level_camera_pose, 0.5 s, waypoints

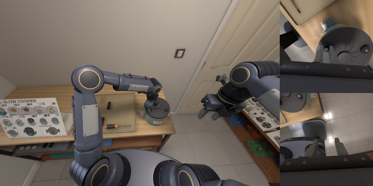R 295 370 200, 0 100 0, 99 0 -11, 48. L 74 568 369, 0 100 0, 52 0 85, 16. Base. Camera 1593, 0 74 68, 100 0 0
R574593300500600500599500489048 L518642342500600500552500585016 B500500500

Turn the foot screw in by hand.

L519642342500600500501500600000
